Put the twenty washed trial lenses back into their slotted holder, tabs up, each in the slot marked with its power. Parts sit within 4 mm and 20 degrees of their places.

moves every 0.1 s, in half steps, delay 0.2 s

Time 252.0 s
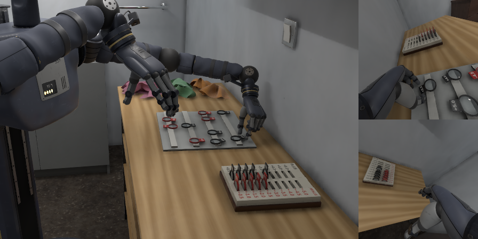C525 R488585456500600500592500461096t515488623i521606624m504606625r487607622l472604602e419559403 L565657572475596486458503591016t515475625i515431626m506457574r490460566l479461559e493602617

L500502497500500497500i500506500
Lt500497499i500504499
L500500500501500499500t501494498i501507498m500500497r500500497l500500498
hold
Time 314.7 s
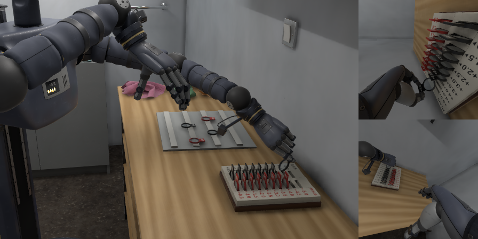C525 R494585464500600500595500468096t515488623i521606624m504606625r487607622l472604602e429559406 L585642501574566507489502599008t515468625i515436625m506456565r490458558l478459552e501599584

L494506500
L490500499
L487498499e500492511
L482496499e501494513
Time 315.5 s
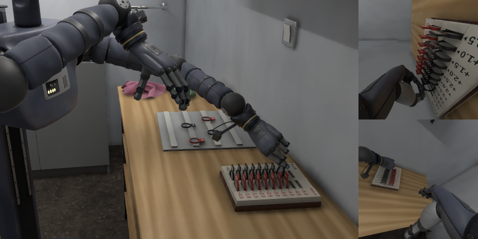C525 R494585464500600500595500468096t515488623i521606624m504606625r487607622l472604602e429559406 L580645500575566507490502599008t516468624i516435625m506456565r490458557l478459552e500601587

L489506500t500502500i500498500
L496502499t500503500i500497500
Lt500504500i500496500
Lt500505500i500498500m500500502r500500502l500500502
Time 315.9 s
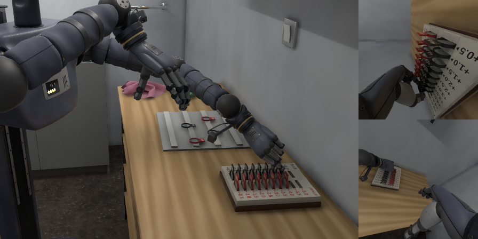C525 R494585464500600500595500468096t515488623i521606624m504606625r487607622l472604602e429559406 L578646500575566507490502599012t516471625i515432625m506456565r490458557l478459552e500602588

Lm500501505l500501504
Lm500500506r500502506
Lm500500503l500500503
Lm500500502r500500503l501500502
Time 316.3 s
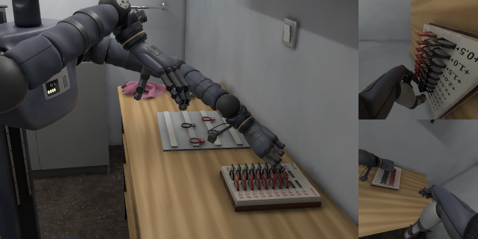C525 R494585464500600500595500468096t515488623i521606624m504606625r487607622l472604602e429559406 L578646500575566507490501599017t515475625i515431625m506456570r490459562l478460556e500602588

L499494501m500500502r500500502
L497480503500500503500r500500502l500500502
L492464514499500507500m500500502
L472450537497498517500m500500502r500500502l500500501
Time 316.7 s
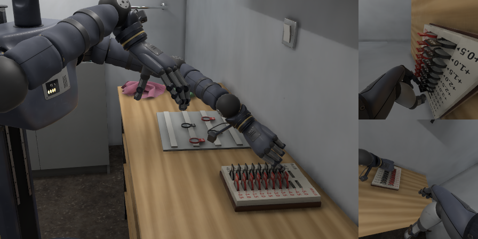C525 R494585464500600500595500468096t515488623i521606624m504606625r487607622l472604602e429559406 L578643500574567507490501599017t515475625i515431625m506456572r490459565l478460558e500601588

L456450561496498527500
L446464574496498533500
L442482578496498535500m500500501l501501500
L442496578496498538500
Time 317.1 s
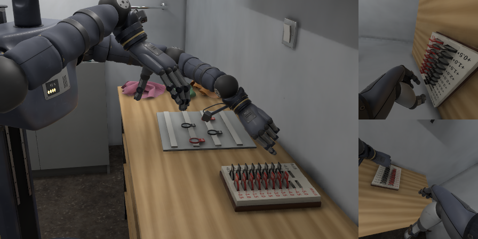C525 R494585464500600500595500468096t515488623i521606624m504606625r487607622l472604602e429559406 L569635511562578506488502599017t515475625i515431625m506456573r490460566l478460559e499595601

L443504579496496538500l501501501
L442510578494496537500
L441514579494498537500e467490566
L442518581494498537500
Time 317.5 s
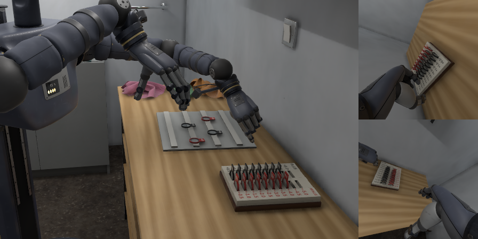C525 R494585464500600500595500468096t515488623i521606624m504606625r487607622l472604602e429559406 L554636529536593503485503599017t515475625i515431625m506456574r490460566l479461560e494593617

L443522579494498537500
L443526579496496538500
L443528579496496538500
L443534579494498537500
